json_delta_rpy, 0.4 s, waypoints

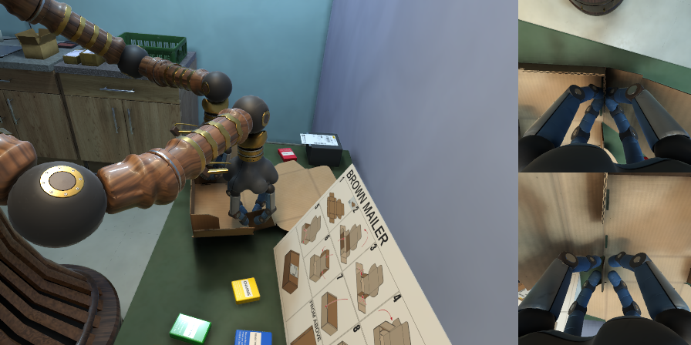R 739 -117 863, 5 0 -100, 69 73 4, 26, tips 0 -23 179, 22 1 179, 0 23 179, -23 0 179. L 639 110 841, -8 -1 -100, -74 67 5, 3, tips 0 11 177, 11 -1 177, 1 -12 177, -11 1 177. Base. Camera 631 -798 1453, 15 82 -55, 99 -13 6

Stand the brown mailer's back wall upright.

{"right": {"position": {"x": 11.9, "y": -0.3, "z": 8.6}, "rotation": {"roll": -0.6, "pitch": 15.1, "yaw": -1.5}, "thumb": {"thumb_x": 0.0, "thumb_y": -0.1, "thumb_z": 0.0}, "index": {"index_x": -0.1, "index_y": 0.2, "index_z": -0.4}, "middle": {"middle_x": -0.1, "middle_y": 0.1, "middle_z": 0.0}, "ring": {"ring_x": 0.3, "ring_y": 0.3, "ring_z": 0.2}}, "left": {"position": {"x": -0.1, "y": 1.2, "z": -4.7}, "rotation": {"roll": 0.3, "pitch": -0.4, "yaw": 0.2}, "grip": 0.00, "thumb": {"thumb_x": 3.0, "thumb_y": -12.0, "thumb_z": -7.0}, "index": {"index_x": -18.0, "index_y": 3.9, "index_z": -11.0}, "middle": {"middle_x": -9.0, "middle_y": 23.0, "middle_z": -16.0}, "ring": {"ring_x": 13.0, "ring_y": -3.0, "ring_z": -7.0}}, "base": {"forward": 0.0, "left": 0.1, "turn_left": 0.0}}
